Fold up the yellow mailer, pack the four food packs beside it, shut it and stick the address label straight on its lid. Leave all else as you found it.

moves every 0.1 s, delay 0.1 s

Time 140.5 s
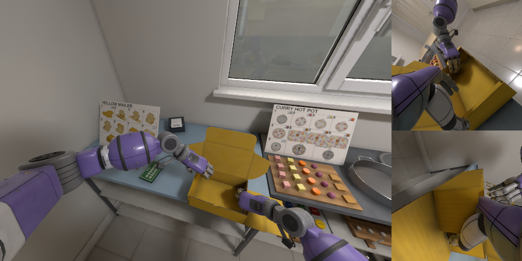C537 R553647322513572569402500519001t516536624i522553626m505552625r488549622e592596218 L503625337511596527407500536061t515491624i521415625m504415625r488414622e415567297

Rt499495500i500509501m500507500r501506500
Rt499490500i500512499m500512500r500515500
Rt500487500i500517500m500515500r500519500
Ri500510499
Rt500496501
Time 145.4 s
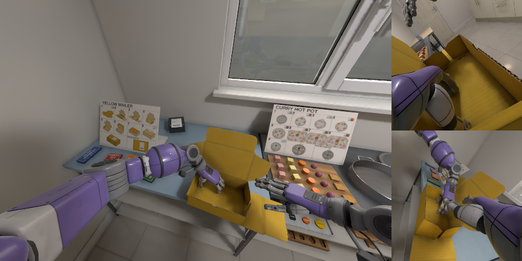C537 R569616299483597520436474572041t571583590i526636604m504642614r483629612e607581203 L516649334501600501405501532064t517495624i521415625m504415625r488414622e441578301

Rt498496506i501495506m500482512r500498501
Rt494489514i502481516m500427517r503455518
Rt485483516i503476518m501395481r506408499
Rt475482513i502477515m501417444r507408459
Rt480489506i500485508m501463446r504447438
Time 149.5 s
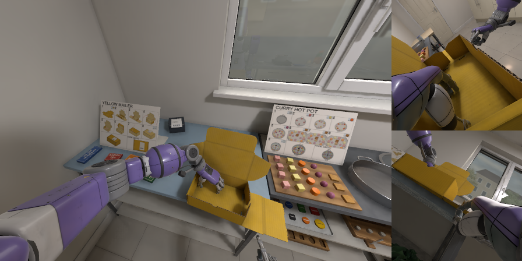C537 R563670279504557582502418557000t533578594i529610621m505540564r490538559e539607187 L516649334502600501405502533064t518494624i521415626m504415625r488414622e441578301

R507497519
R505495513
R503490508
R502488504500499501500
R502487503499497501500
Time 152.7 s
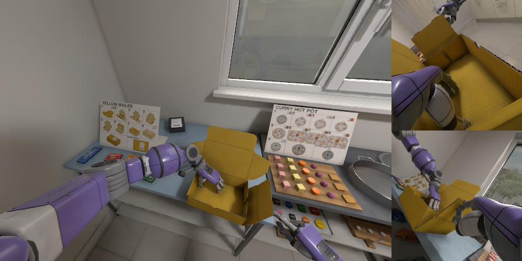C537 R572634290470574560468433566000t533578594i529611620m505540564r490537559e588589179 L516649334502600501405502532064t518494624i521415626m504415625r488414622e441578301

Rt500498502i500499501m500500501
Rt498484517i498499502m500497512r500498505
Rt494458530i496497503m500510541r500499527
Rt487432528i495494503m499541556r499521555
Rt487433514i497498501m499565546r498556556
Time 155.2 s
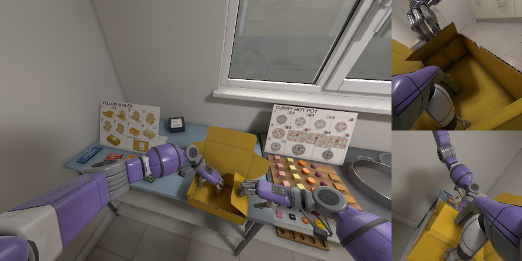C537 R549627311458589519419454536059t515509625i521583625m504584625r488585622e606583224 L516649334502600501405502532064t518494624i521415626m504415625r488414622e441578301

R489517506494497486500
R493517505494497484500i500499500
R496514505495497486500i499497500m500502501
R499508503
R500503502499500498500i500498500
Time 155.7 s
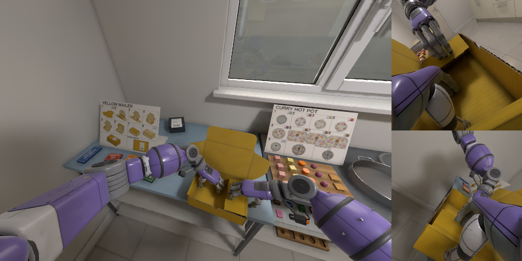C537 R545635313480598508408478534061t515509625i521586625m504585625r488585622e604582236 L517649334502600501405502532064t518494624i521415626m504415625r488414622e441578301

hold
hold
R500506503502501495500t500504500i500495500m500495500r500495500
R500512505504501490500
R501513506506501489500t500504500i500495500m500495500r500495500
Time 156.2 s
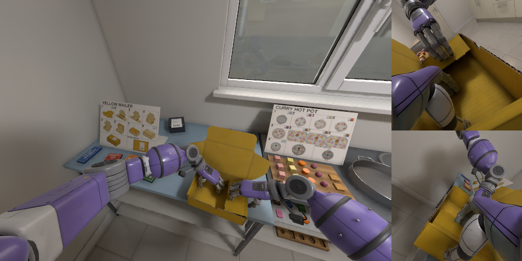C537 R546637313485598510408483534057t515511625i521582625m504584626r488582622e603582236 L516649334502600501405502532064t518494624i521415626m504415625r488414622e441578301

R503511506508501491500t500504500i500501500m500501500r500495500
R505511505508501492500t500504500r500495500e502499497
R505510505507501492500t500504500r500495500
R505509505508501493500t500504500r500495500
R505508505508501494500t500504500i499499500r500495500
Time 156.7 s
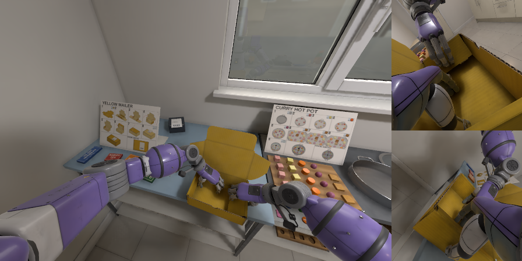C537 R548642316501597524406493534052t515517625i522584625m504583625r488575622e604582236 L516649334502600501405502532064t518494624i521415626m504415625r488414622e441578301

R505507505508501495500t500504500i499499500r499500500
R505506506509501495500t500504500
R506506505509501495500t500504500r500501500
R506506505508501495500t500504500i500499500
R505505505508500495500t500504500i500499500
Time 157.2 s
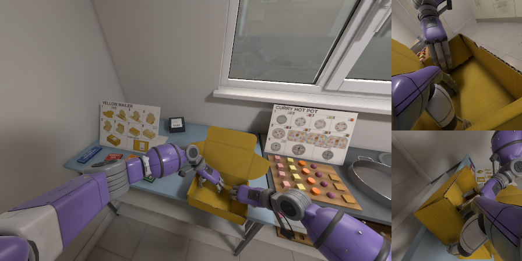C537 R551645319510591539406496534047t515522625i521584625m504583625r487574622e604584232 L517649334502600501405502532064t518494624i521415626m504415625r488414622e441578301

R504503505509500494500t500504500
R504502506509500494500t500504500i500499500
R504502506508500495500t500504500i500499500
R504502505506501497500t499504500
R504502503505501498500t499504500i500499500
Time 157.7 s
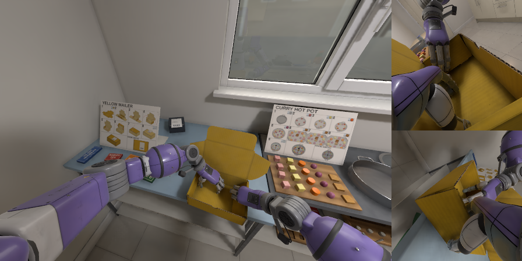C537 R553645321519583553406500534041t516528625i521586625m504583625r488574622e603586228 L517649334502600501405502532064t518494624i521415626m504415625r488414622e441578301

hold
Rt500503500
R503503501t500504500
R504505501
Rt500504500
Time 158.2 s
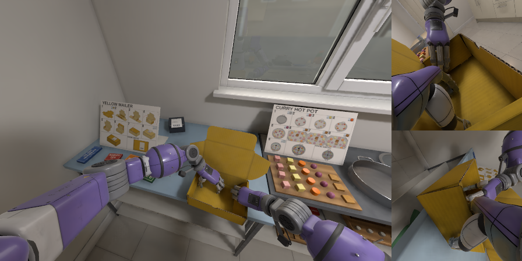C537 R554645322520581556406499535037t515533625i521587625m504583625r488575622e602587227 L517649334502600501405502532064t518494624i521415626m504415625r488414622e441578301

Rt500504500
Rt500504500
R501502501t501504498i500496500m500498499r500504500
Rt502516493i500488500m500494499r500503500
Rt503526488i500482499m500491499
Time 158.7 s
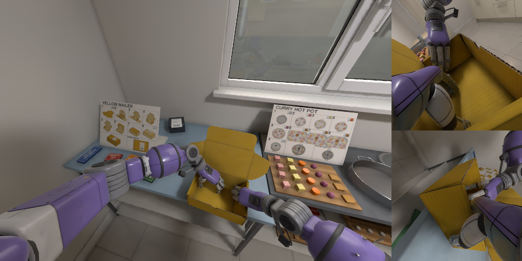C537 R555646322520581555406500535032t515537624i521585625m504582625r488577622e602586227 L517649334502600501405502532064t518494624i521415626m504415625r488414622e441578301

Rt504528486i499481498m500492499
Rt504527487i499483498m500493499r500495499
Ri499483497
R497499502r500495499
R497498502r500501500
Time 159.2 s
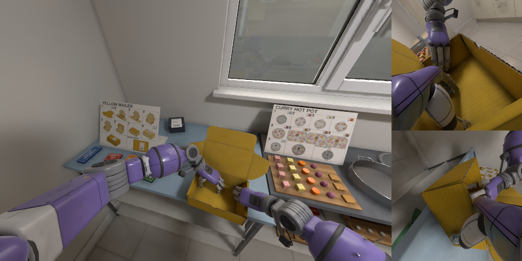C537 R555647322520581555406500535021t515542623i521579625m504577625r488574621e602586227 L516649334502600501405502532064t518494624i521415626m504415625r488414622e441578301

Rr500503501
R497497502
Ri500486498r500499500
R496496502t504526487i500485497m500494498r500495499
hold
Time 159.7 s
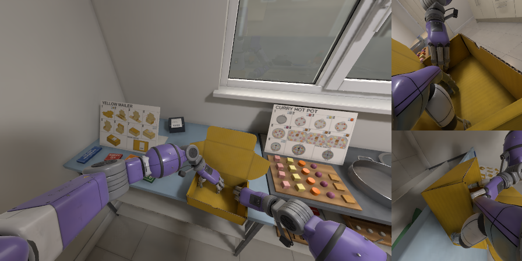C537 R555646321521581555406500535017t515543622i521576625m504575624r488575622e603586227 L516649334502600501405502532064t518494624i521415626m504415625r488414622e441578301

Rr500496499
Rt503525487m500496499r500499500
Rr500501500
Rt503526487r500499500
R495496502501499501500
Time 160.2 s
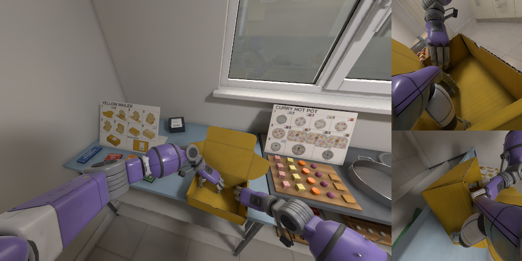C537 R556646321521581555406501535013t516545622i522573625m504572623r488572621e603586226 L516649334502600501405502532064t518494624i521415626m504415625r488414622e441578301

R494495502m500496499r500497500
R494495503t503525487r500499500
R494494503r500501500
Rr500502500
R494494502t502525487r500501500
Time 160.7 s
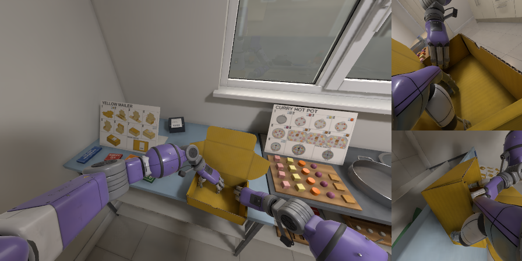C537 R556646321521581555406501535011t516545623i522572624m504571623r488571621e603586227 L516649334502600500405502532064t518495624i521415626m504415625r488414622e441578300

Rr500498500
Rt502527486i499488497m501495499r500497500
Rr500497500
Rt502527487r500497500
Rr500499500
R494494503t501526486r500501500
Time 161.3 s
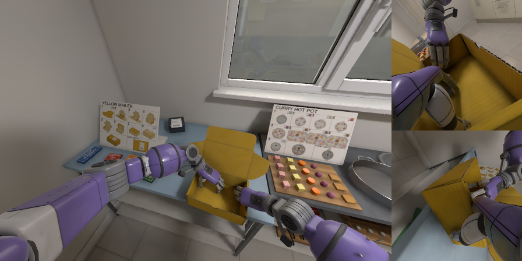C537 R556646321522581555406501535009t516546623i521570624m505570623r488569621e603586226 L516649334503600500405502532064t518495624i521415626m504415625r488414622e441578300

R494493503i499491498m500498500r500502500
Rt501526486r500501500
R493493503m500497499r500498500
Rr500497499
Rr500498500
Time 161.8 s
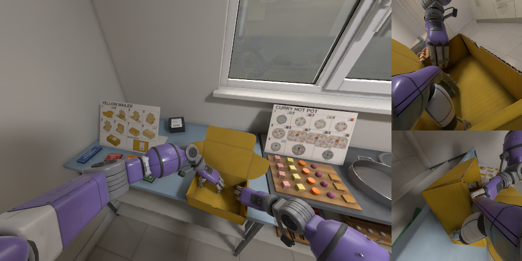C537 R556645321522581554406502535008t516547623i521569624m505569624r488570621e603586226 L516649334503600500405503532064t518495624i521416626m504415625r488414622e441578300

Rr500501500
hold
R494495503t500522489i500494499m500499500
R495498503502499503500t499518491i500496499m499500500
R496501503502499504500t498516492i500497499m499501500r500499500
R496502504502499504500t498514493i500498499
